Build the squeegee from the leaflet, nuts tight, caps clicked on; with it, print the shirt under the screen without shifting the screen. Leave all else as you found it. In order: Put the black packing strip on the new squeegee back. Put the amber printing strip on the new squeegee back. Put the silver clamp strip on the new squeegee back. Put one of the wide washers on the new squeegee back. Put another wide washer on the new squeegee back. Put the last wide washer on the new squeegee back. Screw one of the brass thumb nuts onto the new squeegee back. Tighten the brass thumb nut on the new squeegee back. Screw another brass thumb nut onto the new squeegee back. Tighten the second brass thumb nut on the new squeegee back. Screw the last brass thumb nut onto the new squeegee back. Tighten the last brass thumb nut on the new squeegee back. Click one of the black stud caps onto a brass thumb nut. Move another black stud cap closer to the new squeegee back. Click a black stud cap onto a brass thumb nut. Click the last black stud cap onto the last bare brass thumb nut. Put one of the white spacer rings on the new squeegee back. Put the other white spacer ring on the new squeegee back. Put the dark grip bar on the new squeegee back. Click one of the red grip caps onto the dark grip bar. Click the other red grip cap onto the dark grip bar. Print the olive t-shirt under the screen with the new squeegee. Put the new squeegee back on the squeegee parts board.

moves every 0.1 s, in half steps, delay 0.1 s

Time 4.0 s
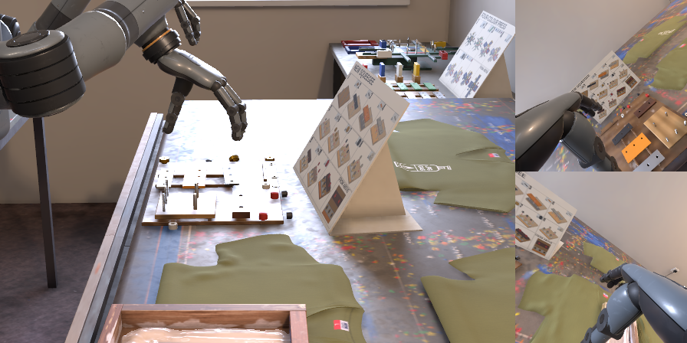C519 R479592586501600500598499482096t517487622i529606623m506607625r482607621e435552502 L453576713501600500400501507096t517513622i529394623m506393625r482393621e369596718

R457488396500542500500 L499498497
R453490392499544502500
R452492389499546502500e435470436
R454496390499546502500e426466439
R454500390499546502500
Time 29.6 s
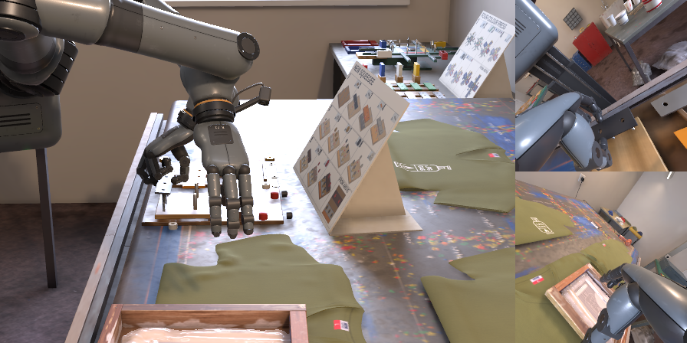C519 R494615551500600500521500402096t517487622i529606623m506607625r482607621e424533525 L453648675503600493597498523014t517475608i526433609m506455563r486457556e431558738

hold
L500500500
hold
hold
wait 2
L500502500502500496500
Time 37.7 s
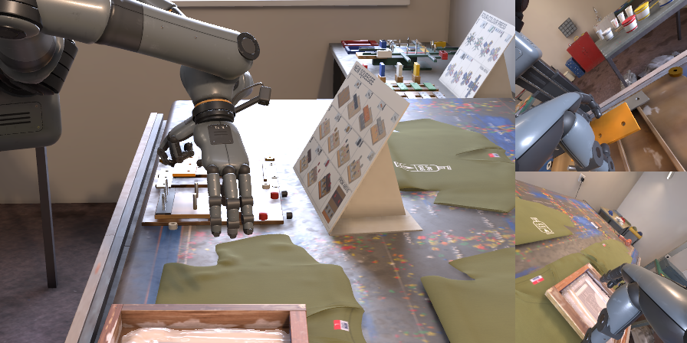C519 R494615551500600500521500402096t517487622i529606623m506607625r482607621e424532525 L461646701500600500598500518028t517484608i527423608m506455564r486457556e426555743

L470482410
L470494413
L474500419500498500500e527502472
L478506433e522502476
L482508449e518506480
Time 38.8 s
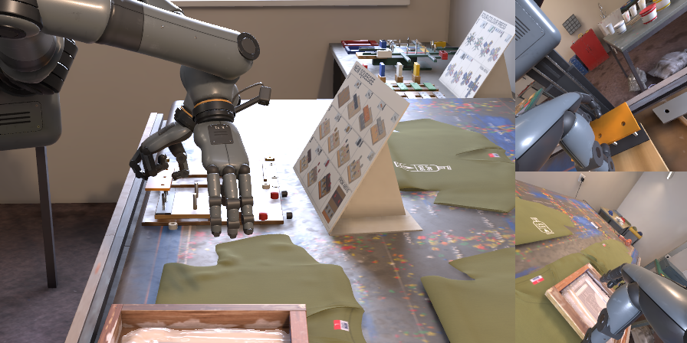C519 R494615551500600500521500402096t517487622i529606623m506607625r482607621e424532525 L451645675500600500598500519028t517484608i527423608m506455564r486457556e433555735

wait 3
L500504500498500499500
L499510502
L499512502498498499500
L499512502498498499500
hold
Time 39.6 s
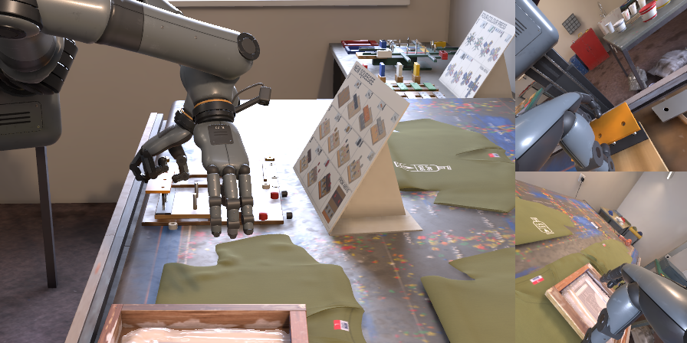C519 R494615551500600500521500402096t517487622i529606623m506607625r482607621e424532525 L451647675501600499598500520028t517484608i527423608m506455564r486457556e432557736

L498502499498500499500
hold
hold
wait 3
L500502500
L502504501501500503500
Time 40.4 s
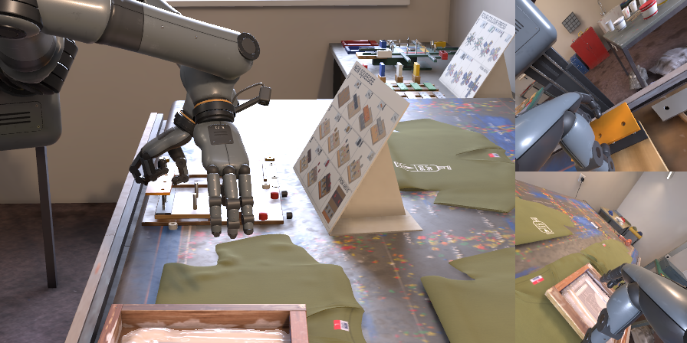C519 R494615551500600500521500402096t517487622i529606623m506607625r482607621e424532525 L451648675501600498598499520028t517484608i527423608m506455564r486457556e432557736

L499506502
L500506500
L500506500
hold
hold
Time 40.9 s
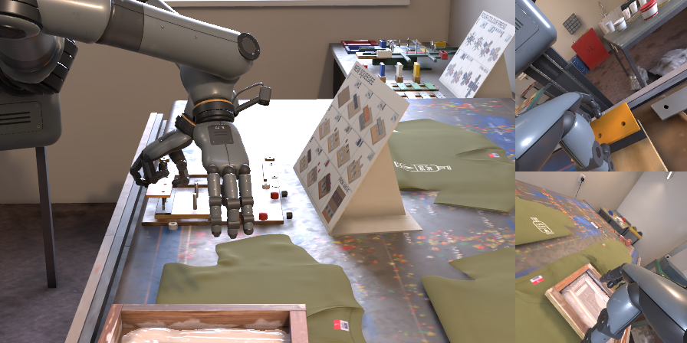C519 R494615551500600500521500402096t517487622i529606623m506607625r482607621e424532525 L451649675500600498598501520028t517484608i527423608m506455564r486457556e433558735

L500500500
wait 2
L500504500
L500512500
L500520500
L500526500
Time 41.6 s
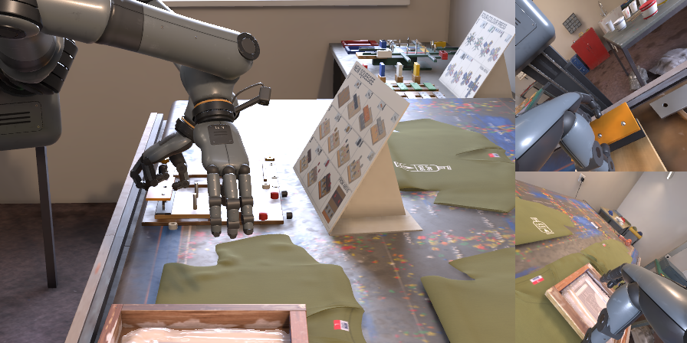C519 R494615551500600500521500402096t517487622i529606623m506607625r482607621e424532525 L451652675500600498598500520028t517484608i527423608m506455564r486457556e433560735

L500528500
L497524501t501494499i499506499
L497516501t501498500i500502500
L500508500t500501500i500499500
Li500499500
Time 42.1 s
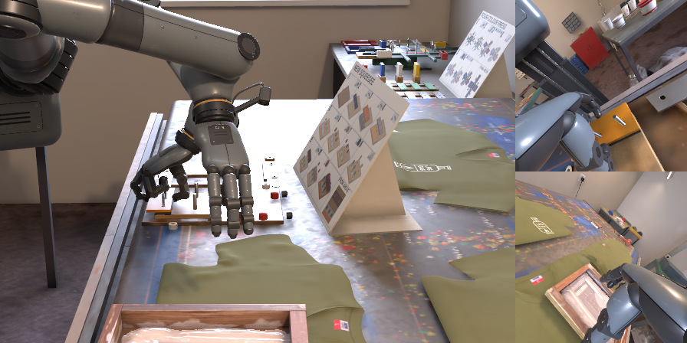C519 R494615551500600500521500402096t517487622i529606623m506607625r482607621e424532525 L451657675500600498598500520029t517484608i527422609m506455564r486457556e434563734

Lt500502501i500499502
Lt500503502i500498503
hold
hold
L500498500i500501500
L500494500
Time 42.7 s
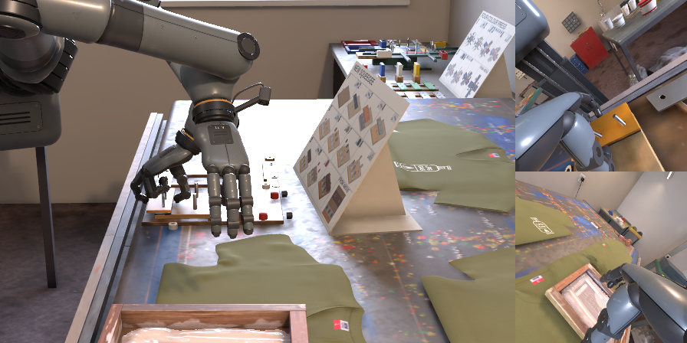C519 R494615551500600500521500402096t517487622i529606623m506607625r482607621e424532525 L451657675500600498598500520033t517487610i527420612m506455564r486457556e434563734

L500482500
L499470502t500497498i500502497m500501511r500502510
L499462511t501495497i500504497
L499458527t500495498i499504498
L498466558500498500500t500496499i500504500r500500503
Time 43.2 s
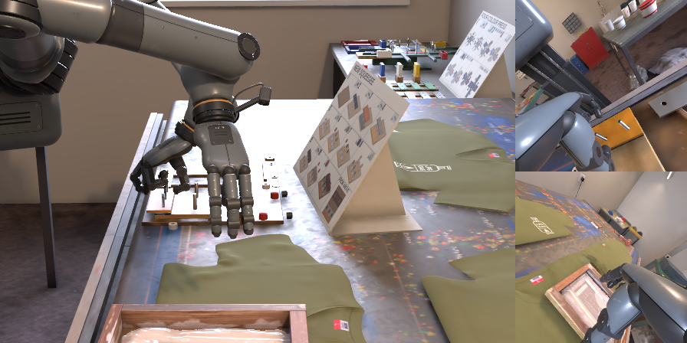C519 R494615551500600500521500402096t517487622i529606623m506607625r482607621e424532525 L451650676500600498598500520028t517484608i527423609m506457573r487460565e431558737

L496478589t500499500i500501500
L496492607502498501500t500496499i500503499m500500499r500500499
L495502612t500498500i500502500m500500501r500501500e455484537
L495510600i500503500m500500499r500500499
L497510580502500501500i500501500m500500501r500500501
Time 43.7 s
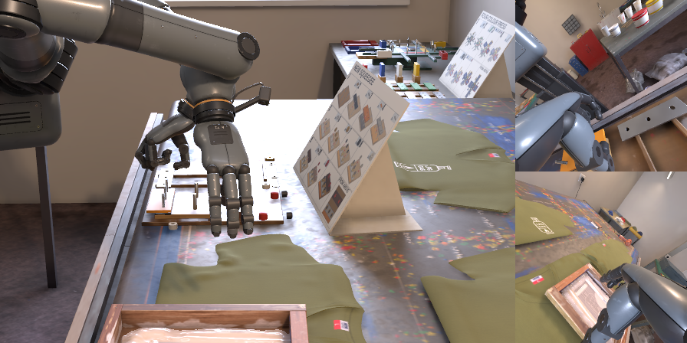C519 R494614551500600500521500402096t517487622i529606623m506607625r482607621e424532525 L451647701500600499598500521021t517480607i526427609m506456575r487460566e419553748

L497508551t500499500i500502500
L499504527i500499500
L500502509503500499500i500499500
L499500502i500499500
hold
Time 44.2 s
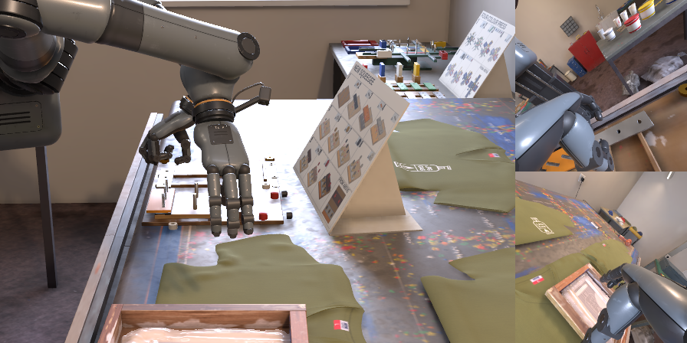C519 R494615551500600500521500402096t517487622i529606623m506607625r482607621e424532525 L451648711500600500598500522020t517479608i526428609m506456575r487460567e416553750

Lt500501500
hold
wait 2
L499508506
L496518511
L494530519
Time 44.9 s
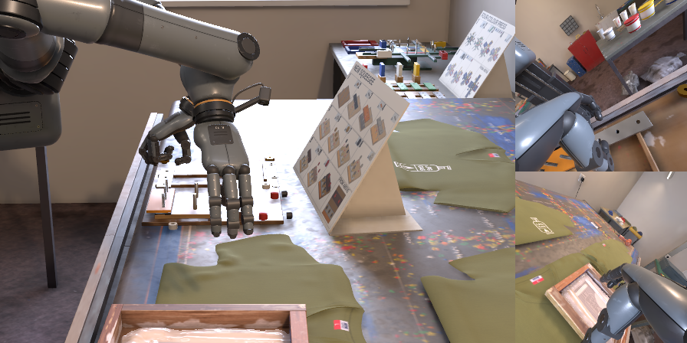C519 R494615551500600500521500402096t517487622i529606623m506607625r482607621e424532525 L450650712500600500598500521021t517480607i526428609m506456575r487460567e416554751

L494538524500498500500
L495536518
L497528510
L499518502
L498512499t500497500i500503500
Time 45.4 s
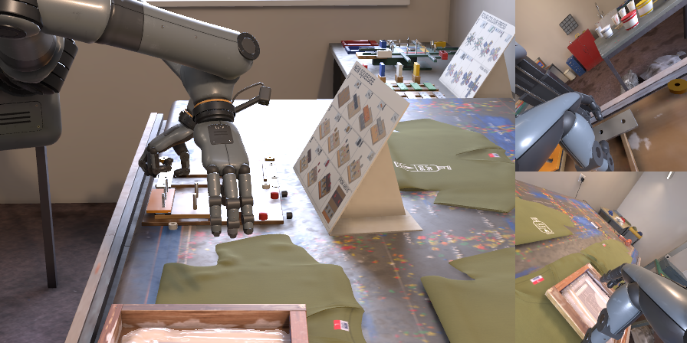C519 R494615551500600500521500402096t517487622i529606623m506607625r482607621e424532525 L449658716500600500597500522021t517480608i526428609m506456575r487460567e416558751

Lt500495500i500505500
L500502500
Li500505500
Lt500501500i500501500
Lt501499499i500504498m500500498r500500498
Lt501495498i500506497m500500497r500500497
Lt501493498
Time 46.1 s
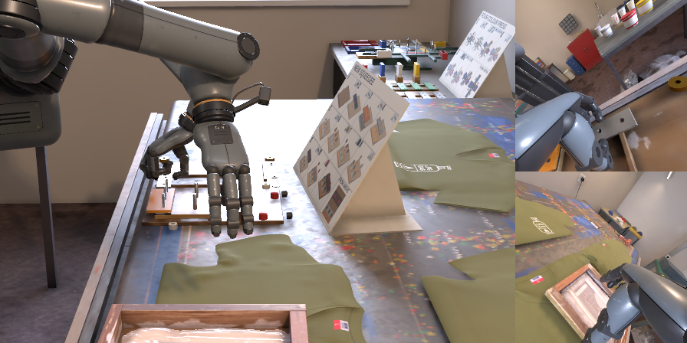C519 R494615551500600500521500402096t517487622i529606623m506607625r482607621e424532525 L449659716500600500597500522016t517477607i526433609m506456574r487460566e416559751

Lt500492498i499507498m500500497r500500497
Lm500500497r500500497
Lm500500497r500500497
Li499507497m500500497r500500497
Lm500500497r500500497
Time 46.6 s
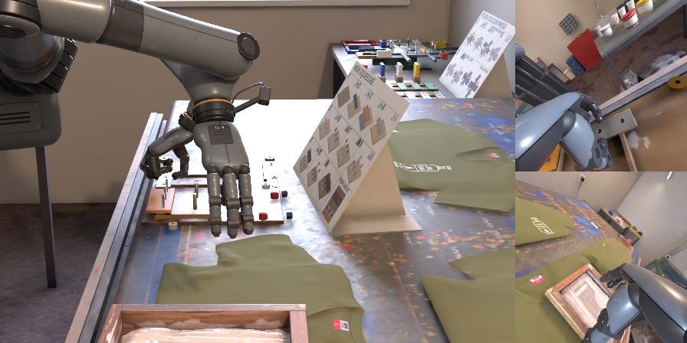C519 R494615551500600500521500402096t517487622i529606623m506607625r482607621e424532525 L449659716500600500597500522014t517475607i526433609m506456570r487460561e416559751

L500500500
L500498500t502493498m500500497r500499498
L500494500
L501480494
L501466487m500499498r500499499
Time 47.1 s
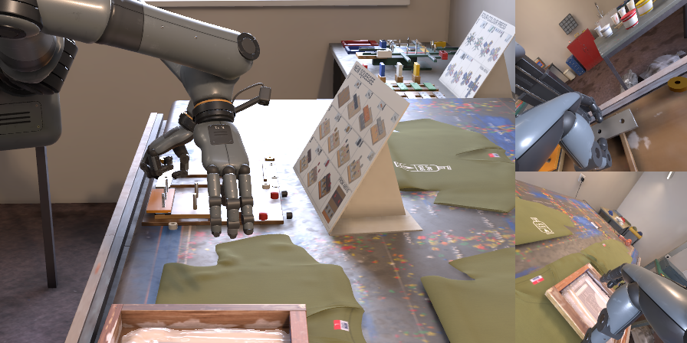C519 R494615551500600500521500402096t517487622i529606623m506607625r482607621e424532525 L449658716500600500597500522013t517475608i526434608m506456565r487459558e416558751

L505448471
L506434456
L508434440e516464484
L510444428e522472480
L511466415e536490472
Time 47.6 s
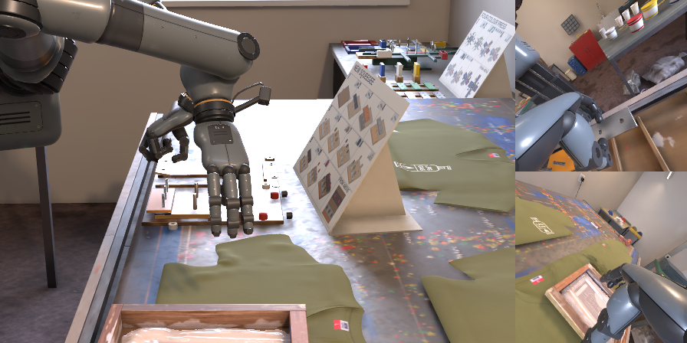C519 R493615551500600500521500402096t517487622i529606623m506607625r482607621e424532525 L450643705501600500597499522014t517475608i526435608m506455564r487458557e418550748

L512486408
L512504408
L512516415
L509520430
L505520446
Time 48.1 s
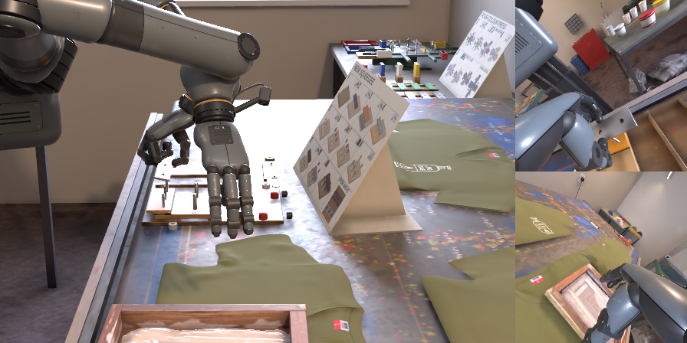C519 R494615551500600500521500402096t517487622i529606623m506607625r482607621e424532525 L453642681500600501597500522014t517475608i526435608m506455564r487458557e430554738

L502516467t501492496i499505499r500499499
L502508485
hold
hold
hold
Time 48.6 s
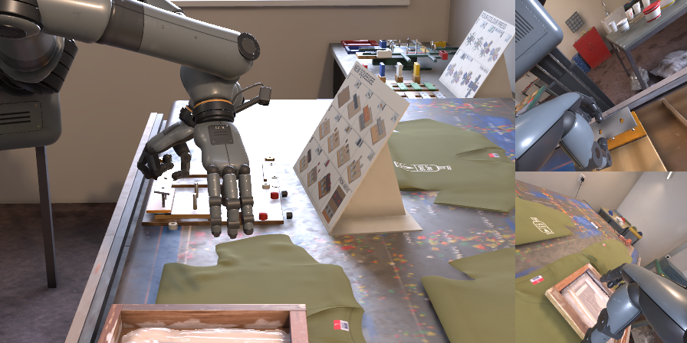C519 R494615551500600500521500402096t517487622i529606623m506607625r482607621e424532525 L454645675500600500597500522014t517475608i526434608m506455564r486457556e433556735

hold
hold
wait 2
L497504501494498499500
L497508501488496498500
L497510501488496498500
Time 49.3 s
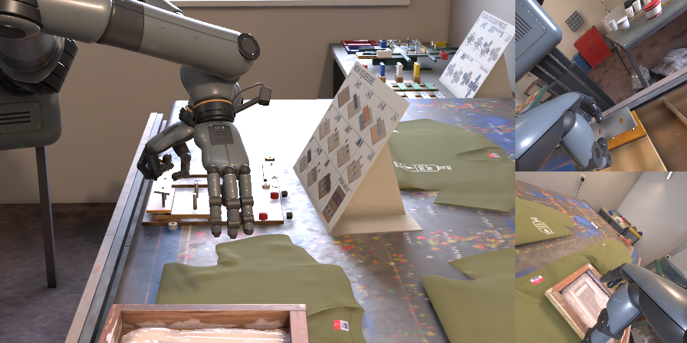C519 R494615551500600500521500402096t517487622i529606623m506607625r482607621e424532525 L453646675501600496597500524014t517475608i526434608m506455564r486457556e431557737

L497510501492496498500
hold
hold
L500500500
hold
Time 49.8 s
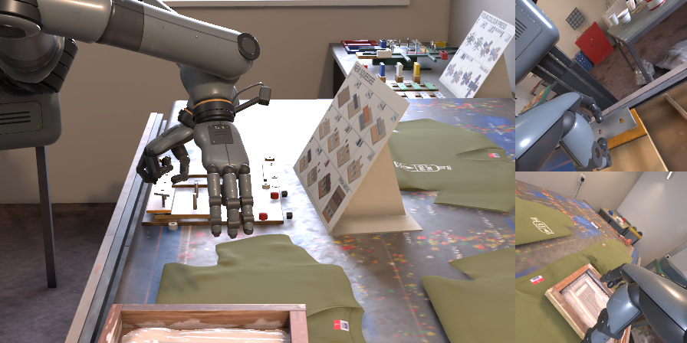C519 R494615551500600500521500402096t517487622i529606623m506607625r482607621e424532525 L453647675502600492597500525014t517475608i526434608m506455564r486457556e430558739

hold
hold
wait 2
L500502500498500499500
L499504502496502498500
L499506502
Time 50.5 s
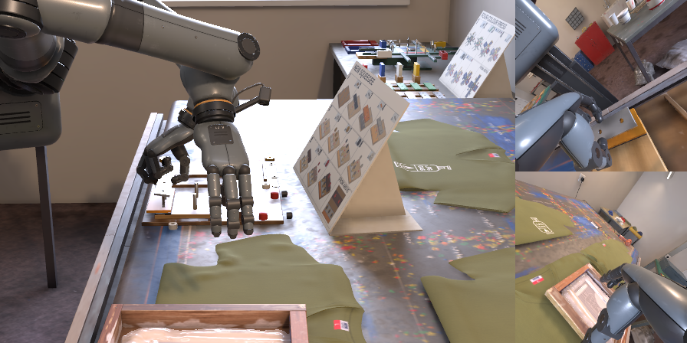C519 R494615551500600500521500402096t517487622i529606623m506607625r482607621e424532525 L453648675502600491597500525014t517475608i526434608m506455564r486457556e430559739

L501506503498500499500
L502504501
L500504500
hold
hold
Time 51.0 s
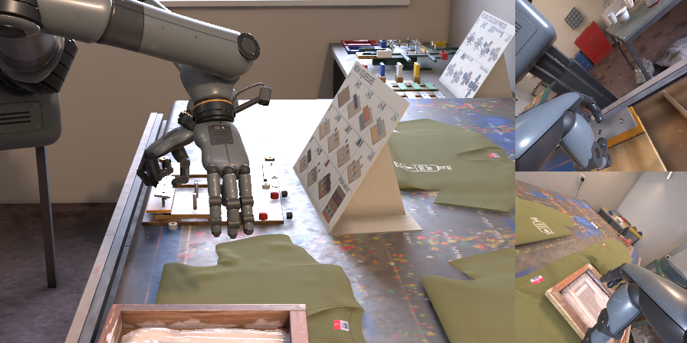C519 R494615551500600500521500402096t517487622i529606623m506607625r482607621e424532525 L453649675503599490597500525014t517475608i526434608m506455564r486457556e430559739

hold
L500502500
L500508500
L500516500
L498522499
L498524499
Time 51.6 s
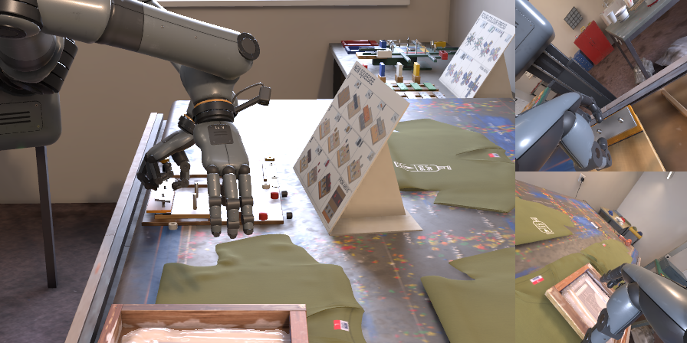C519 R494615551500600500521500402096t517487622i529606623m506607625r482607621e424532525 L453652675503599490597500525014t517475608i526434608m506455564r486457556e430561739

L500520500t502494497i500505499
L500512500t501498499i500502500
L500506500t500501500i500499500
Lt500502500
Lt500503500i500499499
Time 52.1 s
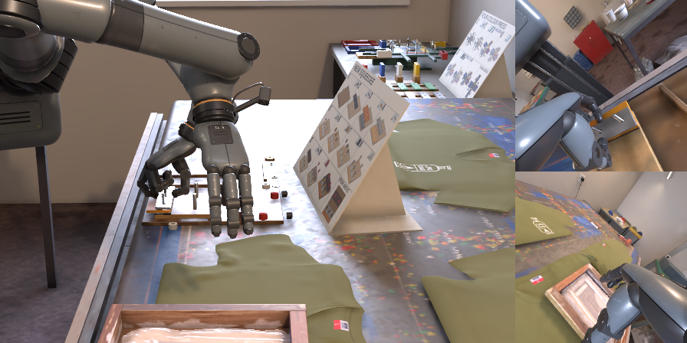C519 R493615551500600500521500402096t517487622i529606623m506607625r482607621e424532525 L453655675503599490597500525015t517475608i526432609m506455564r486457556e431563738

Lt500503500i500498499
Lt500503500i500497500
hold
L498498499m500501504r500502504
L498492499m500500506r500501505
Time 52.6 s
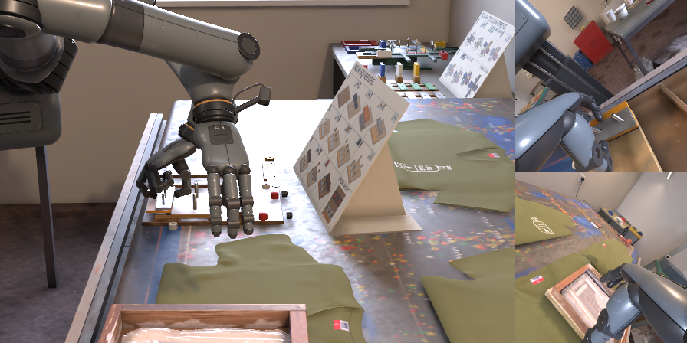C519 R494615551500600500521500402096t517487622i529606623m506607625r482607621e424532525 L453655675503599490597500525020t517479608i526429609m506455564r486457557e431563738

L502480501t500499500m500500506r500501505
L505468503500498500500t501497500i500502500m500500508r500501507
L516452509502488501500t501495500i500505500e490470510
L531440519501478503500t500495500r500501504e487464511
L550436530501466503500i500504500e482470515
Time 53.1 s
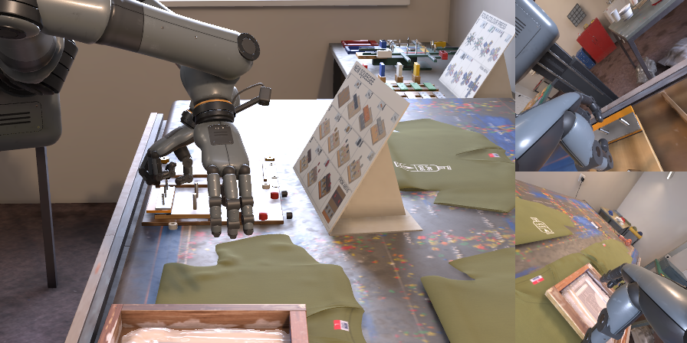C519 R494615551500600500521500402096t517487622i529606623m506607625r482607621e424532525 L457645677503600491595500533014t517475608i526433609m506456575r487459566e429557740

L570438539502454505500
L586456547503444506500t500498500
L595476552503436506500t500501500
L598490554502432505500t501500499i500503499m500500499
L602498559503430504500t500499500i500501501m500501500
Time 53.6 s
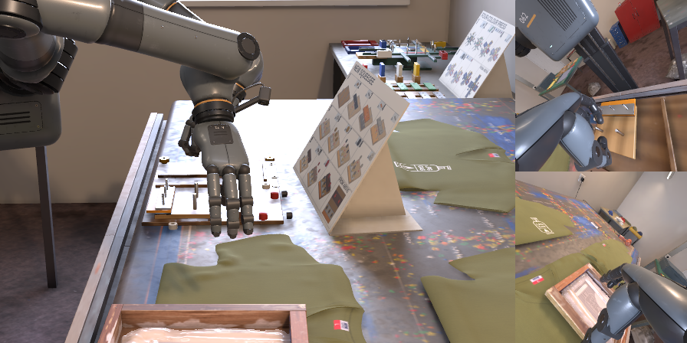C519 R494615551500600500521500402096t517487622i529606623m506607625r482607621e424532525 L480634689501600494565504576011t517473608i526436608m506456575r487460566e426557743

L602504559505430503500t500499500i500501500m500501500
L602506556505430503500t500495499i500503499m500500498r500500498
L593516551504436502500t500499500i500499500m500499500r500500501
L586528547504442500500r500500501
L570548539504452500500
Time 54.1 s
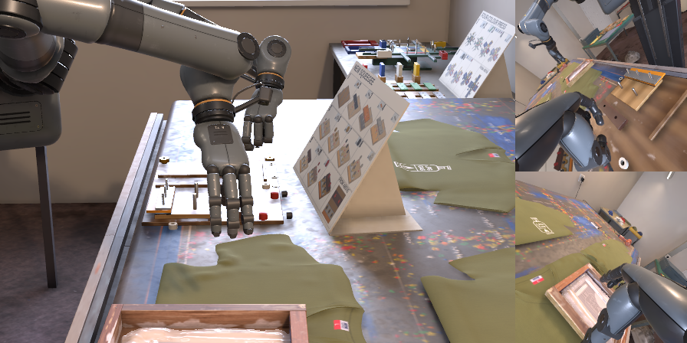C519 R494615551500600500521500402096t517487622i529606623m506607625r482607621e424532525 L506637703500600497510503599008t517471607i525436609m506456574r487460567e430565738

L558564532504460500500m500500501
L546568525504468500500
L535558519504474497500
L522540510504484497500
L511520504501494498500
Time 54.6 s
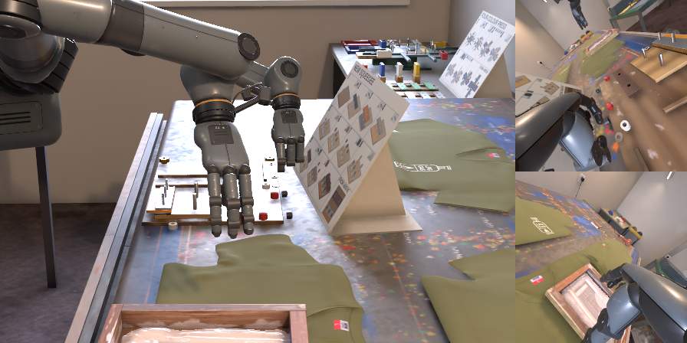C519 R494615551500600500521500402096t517487622i529606623m506607625r482607621e424532525 L517651709499600500482500598009t517471608i526436609m506456575r487460567e435577730

L504508500501498498500
hold
hold
hold
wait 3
L495504502
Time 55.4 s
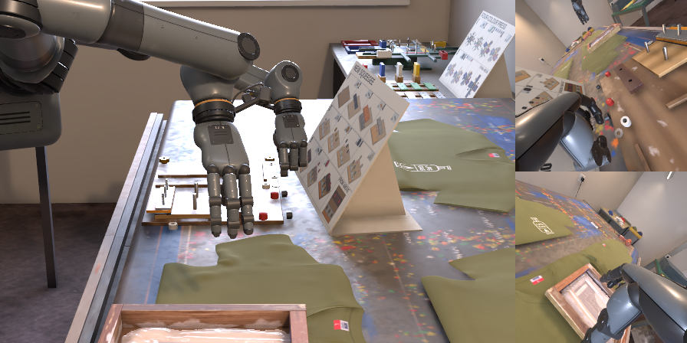C519 R494615551500600500521500402096t517487622i529606623m506607625r482607621e424532525 L518652709500600500481500598009t517471608i526436609m506456575r487460567e435578730

L487512502
L480520503
L477526501
L484528500
L493524501
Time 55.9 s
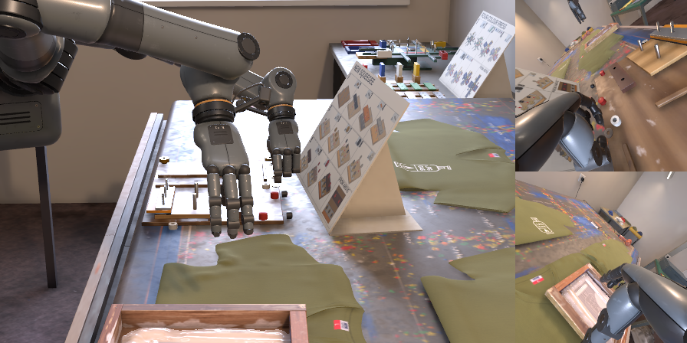C519 R494615551500600500521500402096t517487622i529606623m506607625r482607621e424532525 L514658710500600500481500598009t517471608i526436609m506456575r487460567e432579733

L498516499
L500510500t500497500i500503500
Lt500495500i500505500
hold
Li500505500
